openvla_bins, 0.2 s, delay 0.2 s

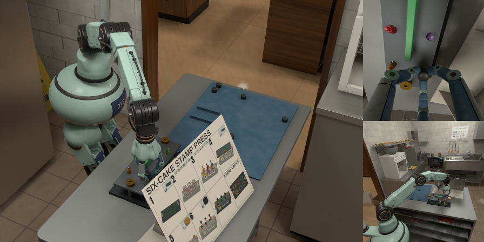R -113 174 1610, -1 80 60, 69 44 -57, 17, tips 0 -16 145, 14 7 145, -15 8 145. Base. Camera 1211, 2 -79 -61

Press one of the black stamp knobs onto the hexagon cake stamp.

128 126 127 128 128 128 37 128 121 130 135 133 131 121 132 131 128 128 128
